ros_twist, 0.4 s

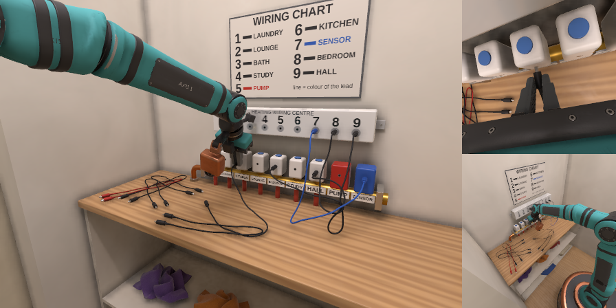R 840 -124 129, 48 11 -87, -10 -98 -17, 12. Camera 80 -456 366, 88 41 -25, 42 -91 -2

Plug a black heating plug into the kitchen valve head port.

twist: {linear: {x: 0.020, y: -0.002, z: 0.000}, angular: {x: 0.00, y: -0.02, z: 0.00}}
gripper: {position: 0.000}
